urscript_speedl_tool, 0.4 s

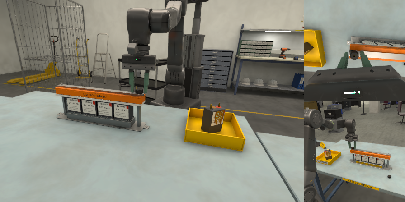R -41 168 598, 0 100 0, -100 0 9, 37. Base. Camera 321, 1 33 94, 100 -3 0

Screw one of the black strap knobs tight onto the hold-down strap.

speedl(in_tool([-0.001, 0.000, 0.000, 0.00, 0.00, -0.71]), a=5)
rq_move(169)
set_base([0.000, 0.000, 0.000])
